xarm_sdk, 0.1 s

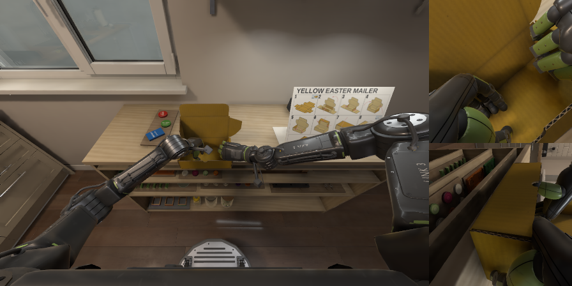R 512 -65 874, 76 4 -65, -4 100 1, 19, tips 11 31 124, 21 66 125, 4 62 125, -13 58 122, -28 60 109. L 493 69 867, 2 -12 -99, -98 19 -4, 24, tips 14 -30 123, 21 -67 125, 4 -72 124, -12 -70 121, -27 -73 109. Base. Head 0 49. Camera 95 0 1406, 66 0 -75, 0 -100 0
right.set_servo_cartesian([511.7, -65.1, 874.1, 179.0, 49.2, -178.5])
right.set_gripper_position(167)
right.move_thumb(10.7, 30.6, 123.9)
right.move_index(20.8, 66.4, 125.4)
right.move_middle(3.6, 62.5, 124.9)
right.move_ring(-12.8, 58.0, 121.5)
right.move_little(-27.9, 59.6, 109.4)
left.set_servo_cartesian([492.8, 68.7, 866.7, -177.5, -6.3, -101.2])
left.set_gripper_position(216)
left.move_thumb(14.4, -30.1, 122.7)
left.move_index(21.1, -67.3, 125.0)
left.move_middle(4.1, -71.8, 124.3)
left.move_ring(-12.1, -70.4, 121.5)
left.move_little(-27.1, -72.9, 108.9)
base.move(0.0, 0.0, 0.0)
head.move(-0.1, 48.6)

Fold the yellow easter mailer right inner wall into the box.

right.set_servo_cartesian([509.7, -69.2, 867.9, 180.1, 48.5, -177.9])
right.set_gripper_position(0)
right.move_thumb(17.8, 62.2, 111.4)
right.move_index(20.3, 47.9, 119.9)
right.move_middle(4.6, 52.4, 121.8)
right.move_ring(-11.7, 54.0, 120.5)
right.move_little(-28.0, 59.5, 109.4)
left.set_servo_cartesian([489.5, 70.6, 848.8, -179.3, -6.2, -100.8])
left.set_gripper_position(247)
left.move_thumb(15.4, -26.8, 123.7)
left.move_index(21.1, -68.9, 125.0)
left.move_middle(4.3, -69.3, 125.1)
left.move_ring(-12.1, -71.1, 121.6)
left.move_little(-27.1, -72.7, 108.9)
